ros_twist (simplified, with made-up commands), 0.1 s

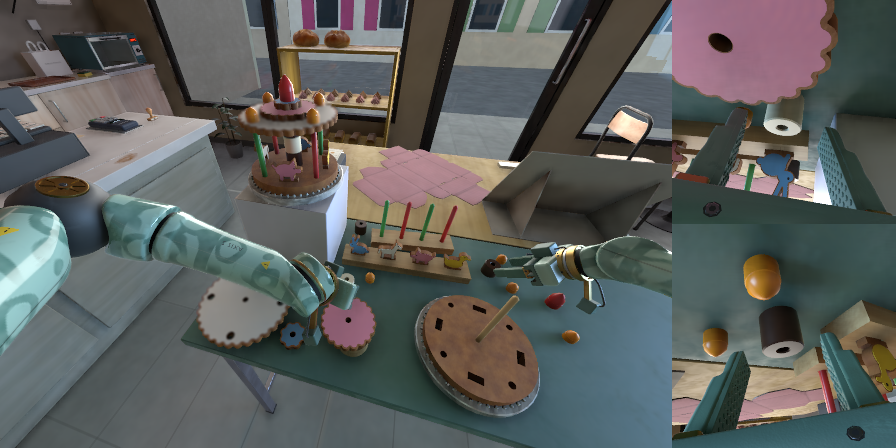R 549 -433 58, 54 33 -77, -52 86 0, 56. L 486 -9 67, 52 -27 -81, 46 89 0, 56. Base. Head 0 41. Camera 169 0 536, 75 0 -66, 0 -100 0

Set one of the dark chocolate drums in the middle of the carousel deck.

right_twist: {linear: {x: 0.000, y: 0.000, z: 0.000}, angular: {x: 0.00, y: 0.00, z: 0.00}}
right_gripper: {position: 0.056}
left_twist: {linear: {x: 0.031, y: -0.007, z: -0.019}, angular: {x: -0.12, y: -0.15, z: -0.13}}
left_gripper: {position: 0.056}
cmd_vel: {linear: {x: 0.000, y: 0.000}, angular: {z: 0.00}}
head: {pan: 0.00, tilt: 0.00}
